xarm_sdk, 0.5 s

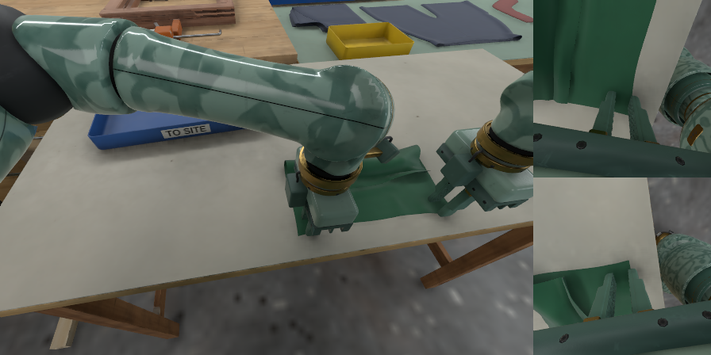R 394 -325 13, 1 -1 -100, -100 -6 -1, 19. L 380 -93 13, 0 0 -100, -100 -5 0, 19. Base. Head -5 52. Camera 209 -6 355, 61 -5 -79, -9 -100 0
right.set_servo_cartesian([394.1, -324.8, 13.1, -179.6, -0.3, -86.6])
right.set_gripper_position(144)
left.set_servo_cartesian([379.5, -92.6, 13.1, -180.0, 0.0, -87.0])
left.set_gripper_position(147)
base.move(0.0, 0.0, 0.0)
head.move(-4.9, 52.0)

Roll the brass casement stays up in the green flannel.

right.set_servo_cartesian([397.7, -325.4, 8.6, -180.1, -0.1, -86.7])
right.set_gripper_position(84)
left.set_servo_cartesian([383.1, -92.1, 8.7, -180.4, 0.0, -87.0])
left.set_gripper_position(92)
base.move(0.0, 0.1, 0.0)
